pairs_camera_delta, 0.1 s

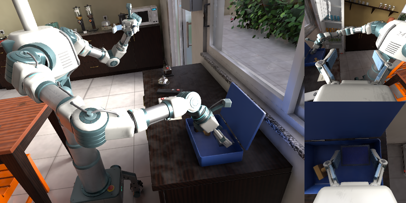R 271 132 746, 69 60 40, 7 50 -86, 79. L -144 -351 975, -19 57 -80, -98 -8 18, 96. Camera 582, -12 -86 -50

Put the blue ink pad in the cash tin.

R: position x=+2 y=+21 z=+13 rotation rx=+0.4 ry=-0.5 rz=-0.2 grip=-11 | L: position x=+0 y=+0 z=+0
